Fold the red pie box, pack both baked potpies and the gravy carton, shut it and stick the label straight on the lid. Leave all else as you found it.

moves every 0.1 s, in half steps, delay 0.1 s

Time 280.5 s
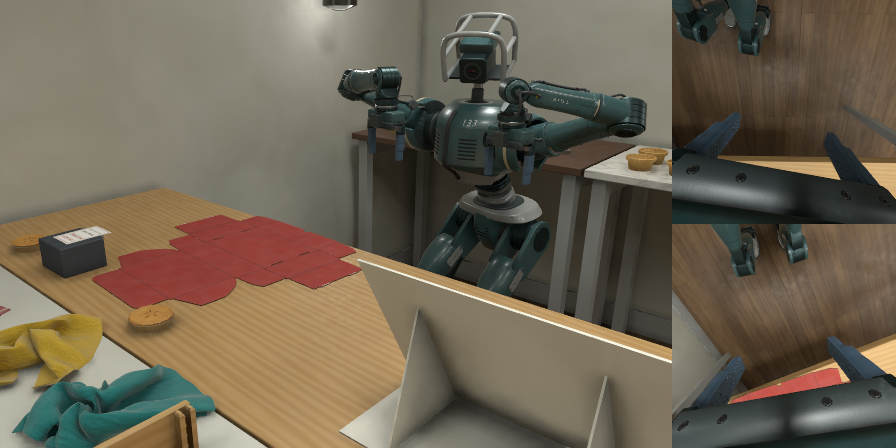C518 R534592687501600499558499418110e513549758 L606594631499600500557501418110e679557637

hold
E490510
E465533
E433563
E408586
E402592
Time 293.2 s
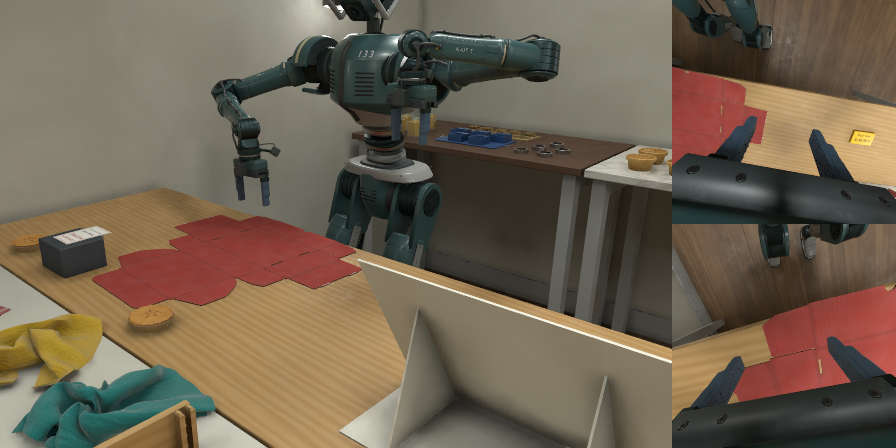C518 R437628695504600496570494429110e410557766 L542567609499600501569501428070e617520619

R500502500 L507598521
L500600520
L482598516501500501500
L459590508
L438576501501498501500
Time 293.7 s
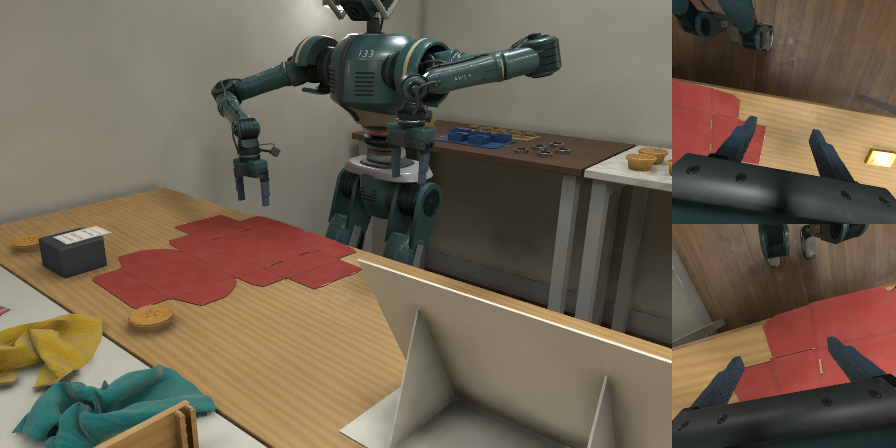C518 R437629695504600496570494429110e410557766 L541592614497600502569503428070e616521619

L421562496
L411554500e416650472
L410554510501500501500
L416558524
L427562538
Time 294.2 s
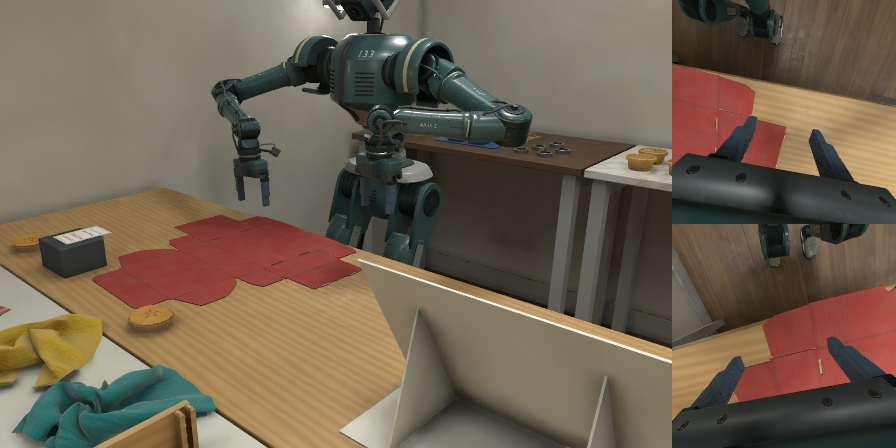C518 R437629695504600496570494429110e410558766 L521609615497600503570505429070e598559610

L437562545
L446558548501500501500
L456550543
L465542536
L478528523
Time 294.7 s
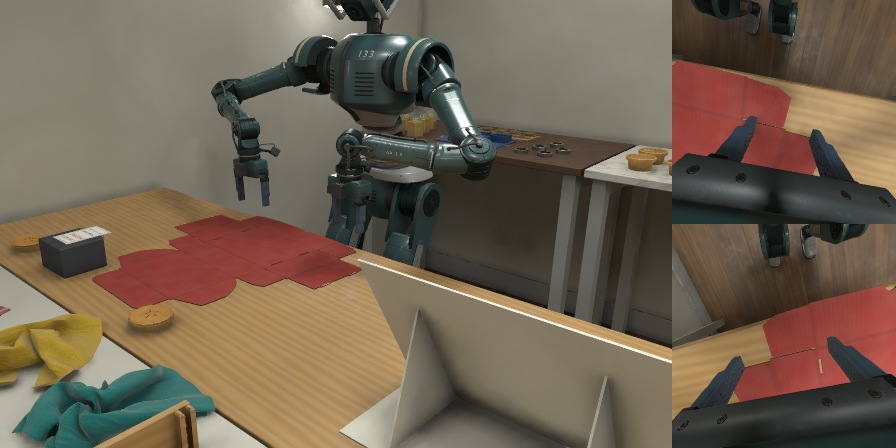C518 R437629695504600496570494429110e410558766 L505625626496600504570506429070e581577612

L489512512
hold
hold
hold
hold
R499526499500500500460 L499524496
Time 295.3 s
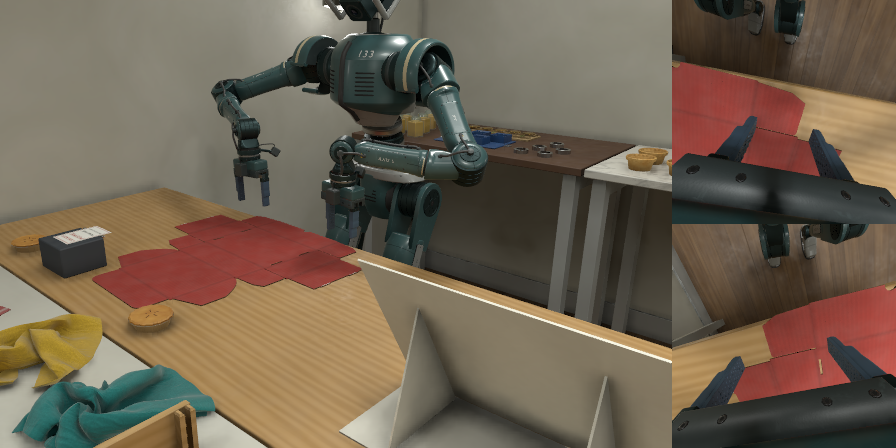C518 R437629695504600496570494429110e410558766 L502628629496600504570506429070e578581614

R497550497 L497548494
R499562499 L497558497
R500556497 L497552500
R500544497 L499542501
R501530499 L499530501
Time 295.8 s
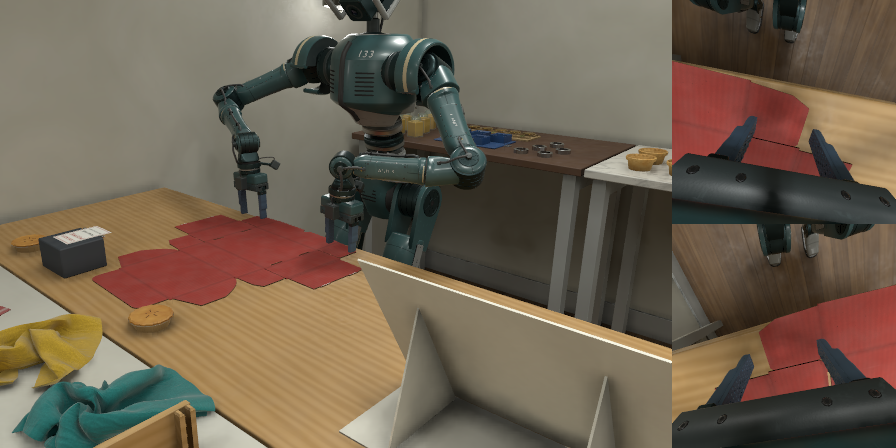C518 R437640695504600496570494429080e411563765 L501639628496600504570506429070e578583616

R500516500 L500516500
hold
hold
R506510497 L496506504
R510504493 L492502509
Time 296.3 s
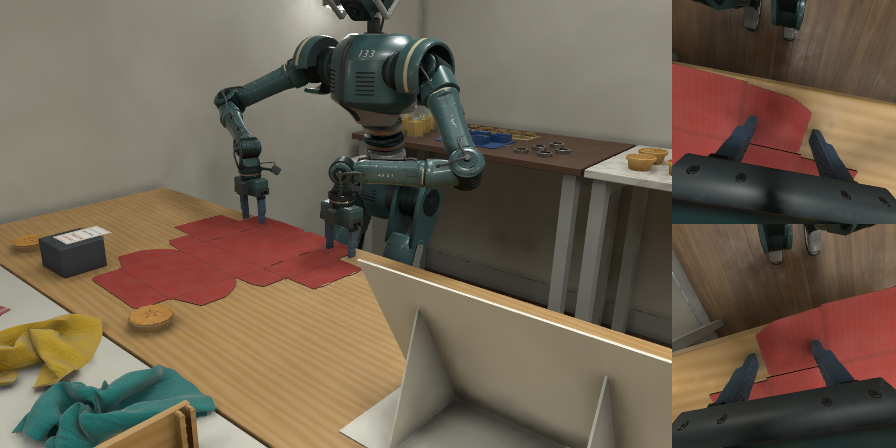C518 R437642694503600497570496428070e412564763 L501642628496600503570505429070e577584617

R513502490 L489502512
R515500487 L489500512
R512494487494500494500 L490494510503502503500
R507484493 L493484507
R508466491494500494500 L492466509504500504500
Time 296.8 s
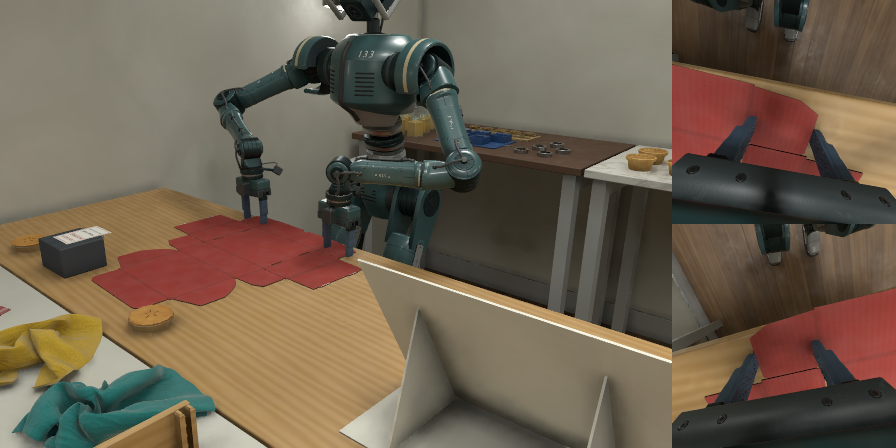C518 R438642693503600497570495428071e412565762 L499641630497600504570505428072e576585617

R515450487494500494500 L486450514506500506500
R525438477494498494500 L476438524506500506500
R536434465493498493487 L465434536507500507488
R547440454490498490500 L454442547510502510500
R553456448487498488471 L449458553513502512472
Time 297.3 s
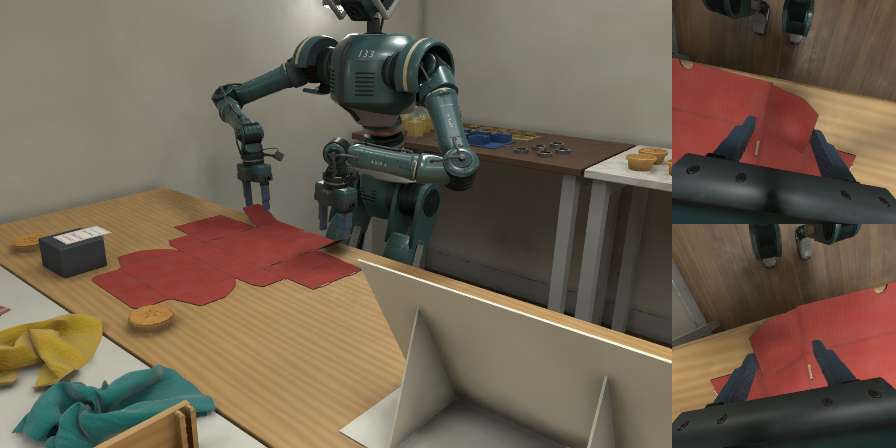C518 R441629690506600494569492428073e410561761 L496628633495600506570508429073e572584616

R558482442483498483500e502510469 L443482559519502518500
R556510445481500479477e507520479 L446510556520502519476
R547534454483500481500 L454536547519500518500
R539550463486500483500 L463552539517500514500
R531558468490500490500 L468558533511500508500
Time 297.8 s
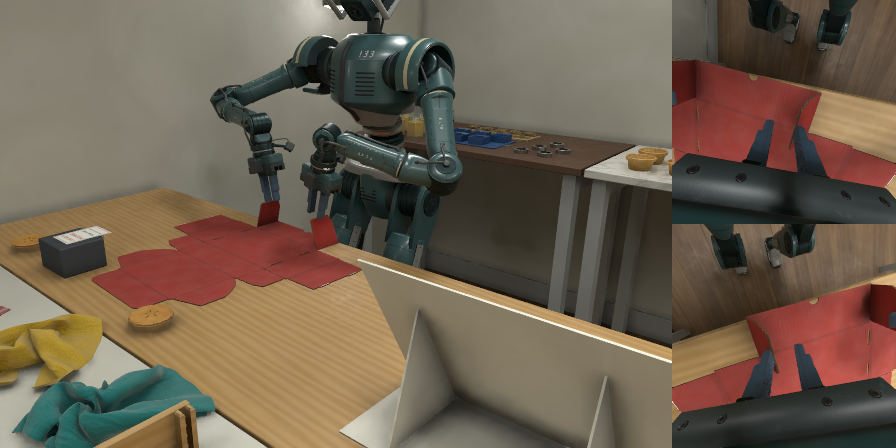C518 R454623676517597482568475431030e411563753 L484622646482597517567525430029e564588619

R531550468 L469548532
R524550476 L476550524
R514546486 L486546514
R507530493 L493532507
hold
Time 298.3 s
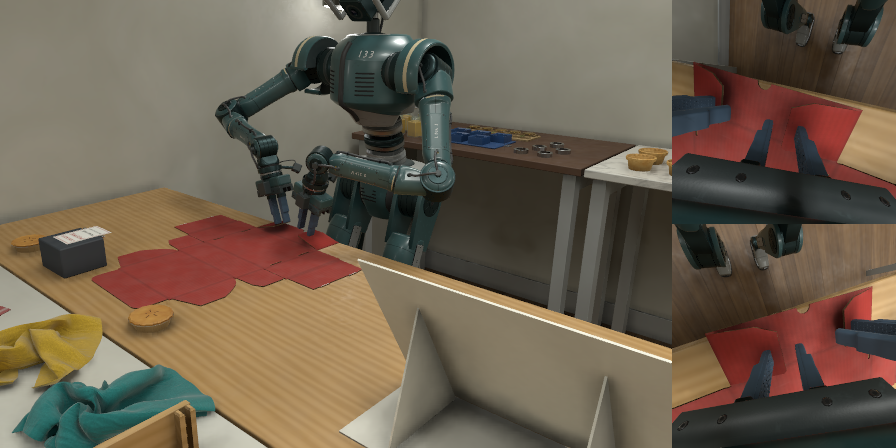C518 R461637670521595478566469432030e416572748 L477636653479595522567531432030e562594625

R499484501 L501484499
R494458506501500499500 L506458494
R481440517503500503500 L515440481497500500500e507476473
R471440533506500506500 L529440470494500494500
R458448543509500508500 L542448457490500490500
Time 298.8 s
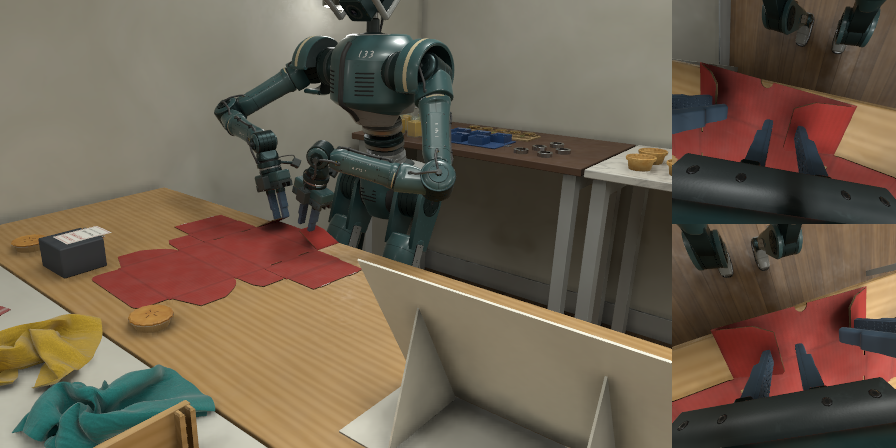C518 R459631671521596479567470432030e414569749 L478630651479595521567530432030e562592623

R450456546512500511539e479456530 L544454448488500489540
R447464524511500508500 L523462444491500492500
R443470495507500504500 L495470442496500493500
R432476476504500504500 L473476433497500494500
R419480466504500504500 L465482421496500496500
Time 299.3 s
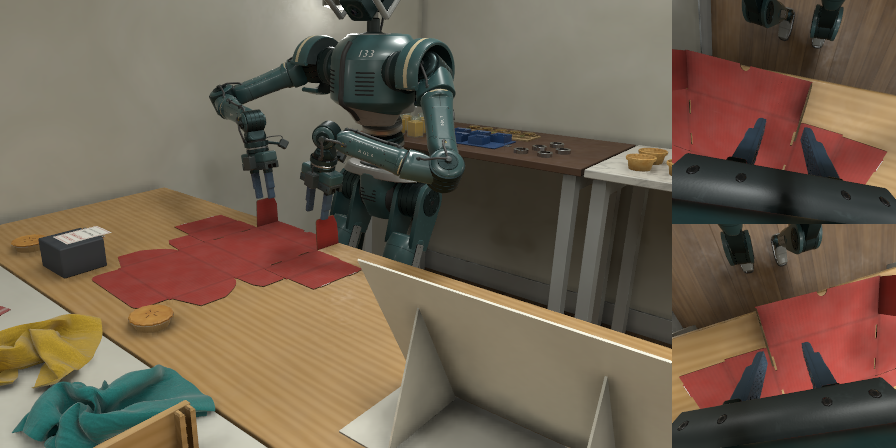C518 R447620678514598486568480430051e410560755 L485619638486598514568520430052e564585615

R413496461504500504500 L460498417496500496500
R414514456504500504500 L457516414494500494500
R414526456504500507500 L455526415494500494500
R414530456504500507500e505498455 L455530417493500496500
R414532456504500507500e508498449 L455532417494500497500
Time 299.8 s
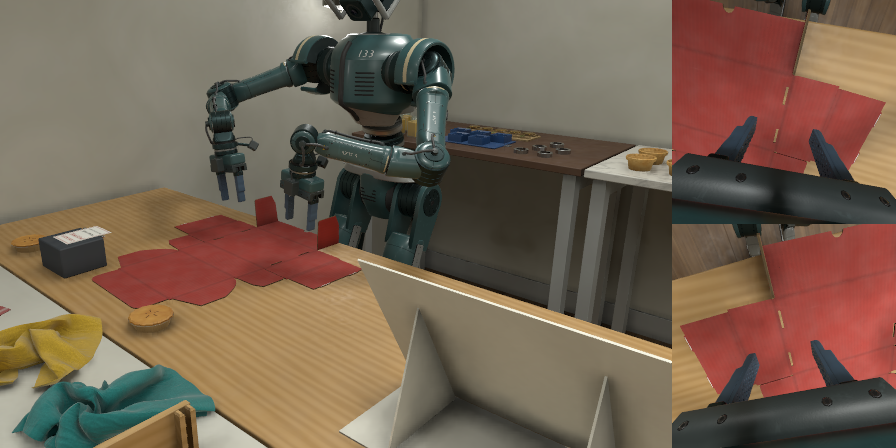C518 R424620668510599490569486429069e409558747 L474619616491599510569514429070e553580612

R416532455504500507500 L455532417494500497500
R416532455504500507500 L456532416494500494500
R416532455503500506500 L456534419494500494500
R424538460501500504500 L459540427
R440546467 L466548440
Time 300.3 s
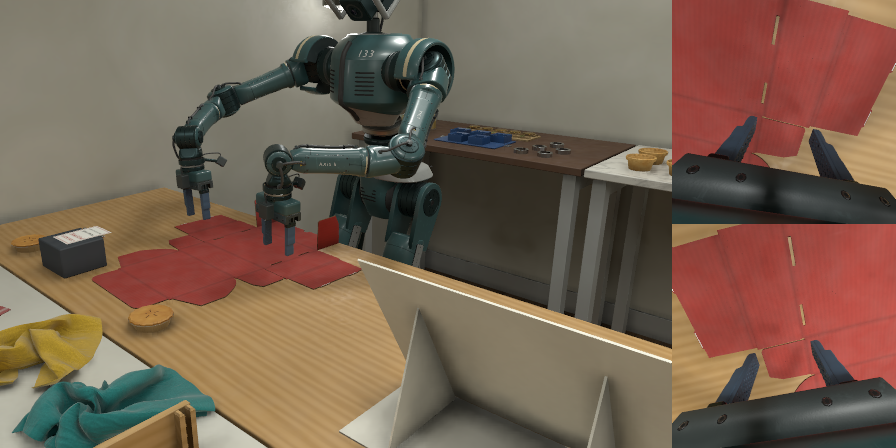C518 R402629657506600495570492429069e413558731 L463628595496600506570508429070e537574612

R463554478 L478552462497500500500
R481554488500500503500 L487552482
R494544494 L494544494
R499530499 L499530499
R500516500 L500516500
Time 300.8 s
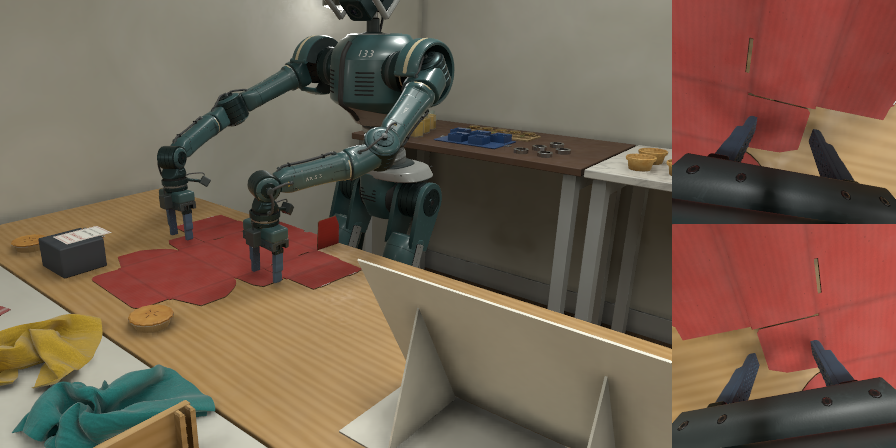C518 R393641652505600496570494429069e421563718 L457640586496600505570506429070e525572617

hold
hold
R507504496 L496506504
R514504494 L492502509
R518504490 L488502513
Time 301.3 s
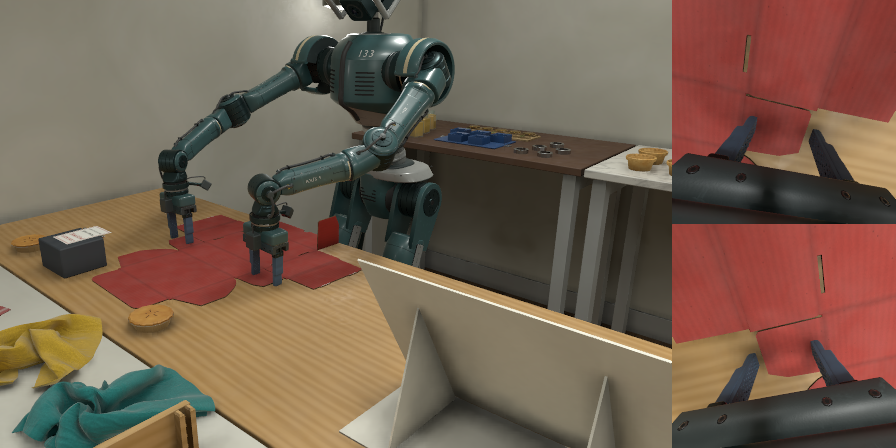C518 R393643652504600496570494429070e422564718 L457641586496600504570505429071e524572618

R515502490 L488500513
R513496490 L490494510
R510486493496502496500 L493484507503502503500
R513466490494500494500 L490466510503502506500
R517448486493500496500e478476517 L486450514503500508500
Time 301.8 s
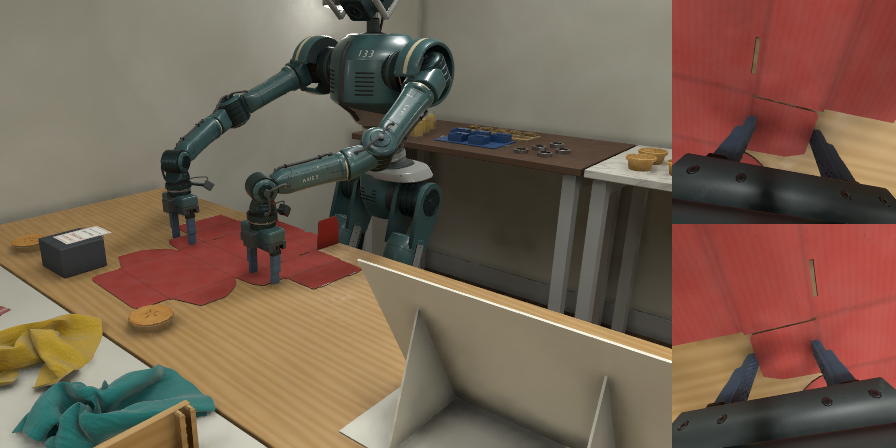C518 R395642651504600496570495428071e422563718 L456640587497600504570505429072e524572618

R528438474489500500500 L475438526499500513500
R539434463483500503488 L464434537495500517488
R551442452477500503500 L454442547495500523500e521504490
R557456447473502502472 L447458552499498527472
R561484442469502498500 L443486556503498531500
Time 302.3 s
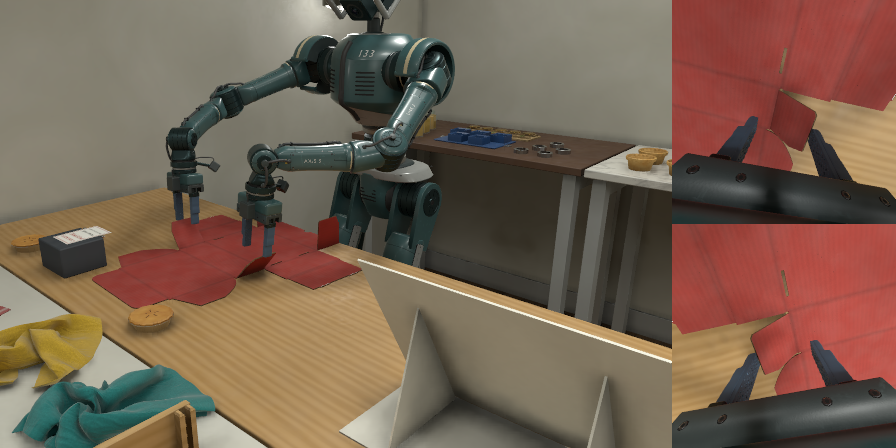C518 R400626646500599486569490429063e416557724 L451624593486599499569509429063e530572614

R556512448470504493477 L446512553506498531477
R547538457474504489500 L453536546510498527500
R542552462481502488500 L461552537512498520500
R533560468 L468560533509498511500
R532548467494500497500e524520470 L469550534
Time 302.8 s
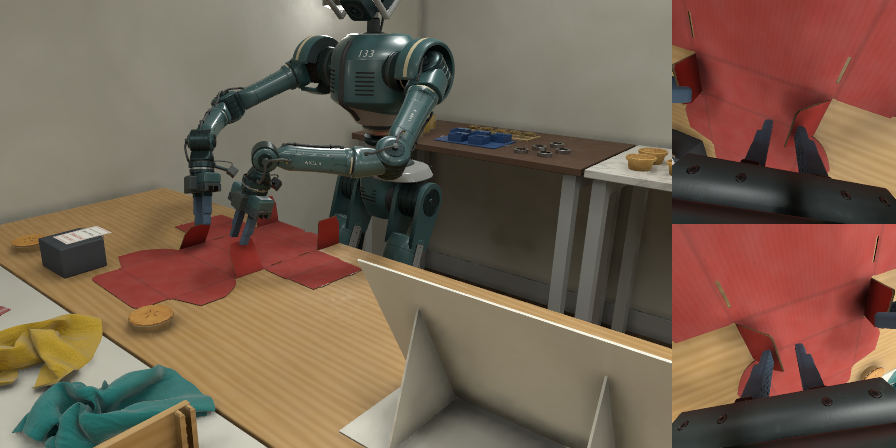C518 R413627633502593464567472431030e417563726 L438625605464593504567528431030e532578618

R525550477 L478550526
R514546486 L486546514
R507532493 L494532506
hold
R500486500 L501486499
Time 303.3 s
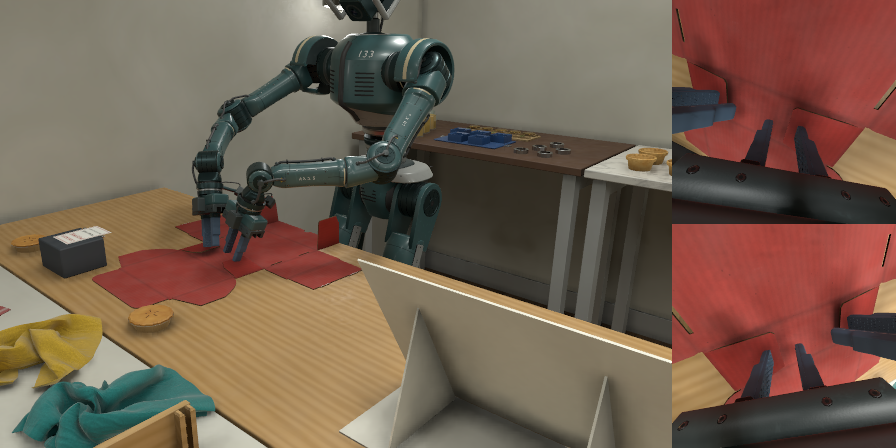C518 R418638628503592462566470432030e423568720 L433637611462592505566531432030e527582624

R494460506 L506460494500500500500
R481440517501500501500 L517438480497500497500
R469438532507500504500 L531436468494500494500
R458446543513500507500 L542446457494500489500
R454456550516498507540e474462525 L549456452493502485540
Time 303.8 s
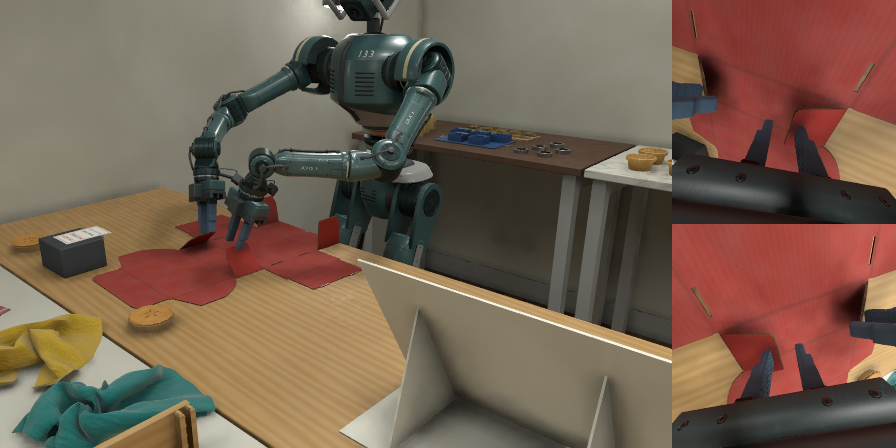C518 R415628631502593464567472431030e418563724 L437626607464593503567528431030e530579619

R463466556514498503500 L554466461495502485500
R476474560511498500500 L559472473500502489500
R480480572513498498500 L570478479503500489500e549490472
R480484584513498498500 L583484477501500487500
R482500591514500497500 L592500480503502486500
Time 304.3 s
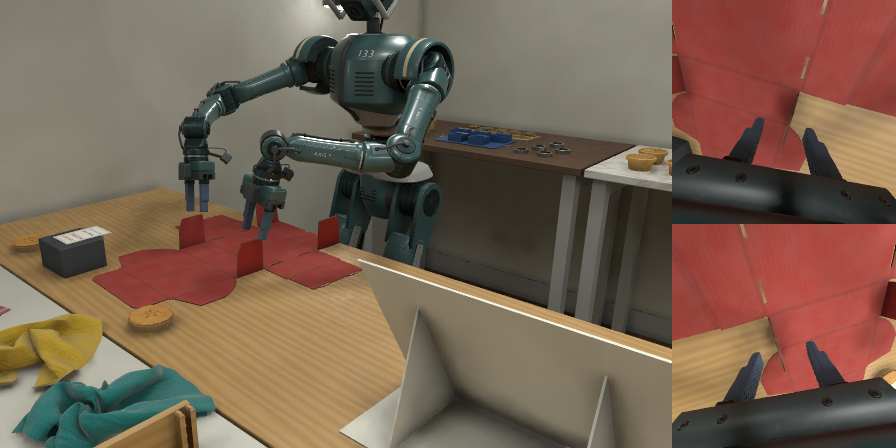C518 R406619646500597475569482430062e412556734 L452617598475597501569518430057e539575612

R485520594514500497500 L593520484503502486500
R486534592514498497500 L592534486503502486500
R489540592514498497500e494500558 L592538486504502484500
R490542591514498497500e497498555 L592540486504502484500
R489542589514498497500e500500552 L589542486503502486500
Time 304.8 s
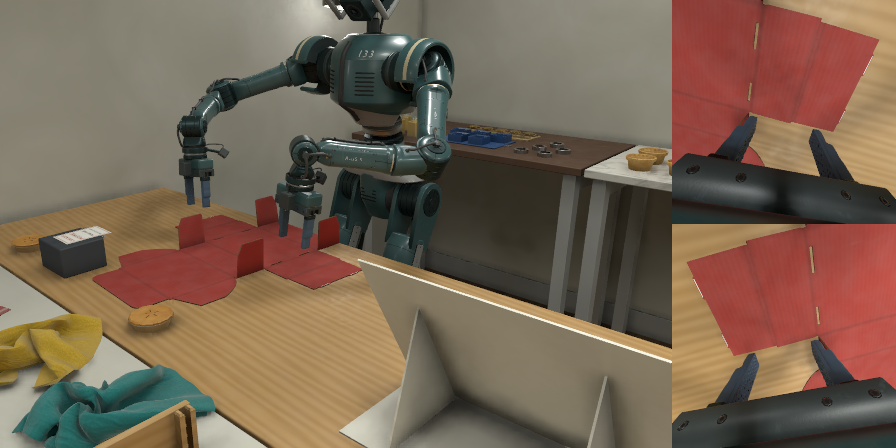C518 R402624671502599487569489429070e408556751 L476622593487599503569511429070e556575608

R491548578511500497500 L578548489501500490500
R491556564508500497500 L564554492501500493500
R495558540 L541556495
R498554520 L520554497
R501542504 L506542500
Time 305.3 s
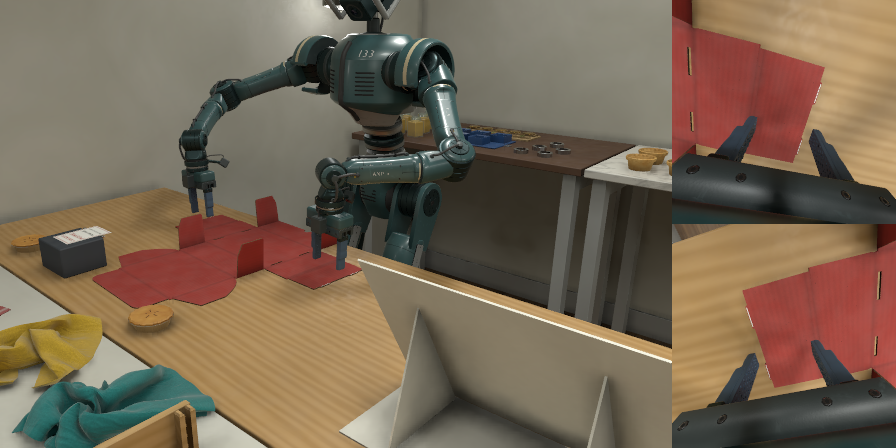C518 R400637689505600496570494428070e409558762 L494635591495600504570506428070e569577610

R500530500 L501530501
R500514497 L500516500
hold
hold
R504508496 L493504502
